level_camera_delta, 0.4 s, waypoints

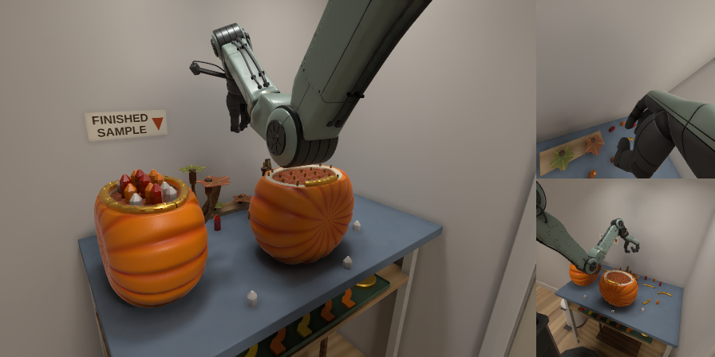R -78 152 884, 0 100 0, 24 0 97, 9, tips 22 36 129, 24 77 130, 8 53 89, -14 49 80. Base. Camera 414, 1 31 95, 100 -2 0

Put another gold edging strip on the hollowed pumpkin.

R624588498496549485501t500500500i500500500m500500500r500500500 B500500500
